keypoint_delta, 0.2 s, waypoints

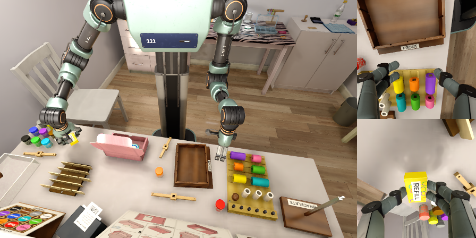R -553 746 535, -21 95 24, -75 0 -66, 33, tips 0 -25 145, 12 25 147, -12 25 147. L 199 692 431, 0 100 0, 25 0 97, 66, tips 0 42 146, 12 -41 146, -12 -41 146. Base. Camera 817, 1 74 67, 100 -1 0

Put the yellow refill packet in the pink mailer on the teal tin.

R505498504489500490513501506t500509498i500493499m500494499 L501500500500499506497500497t500500500i500500500m500500500 B500500500
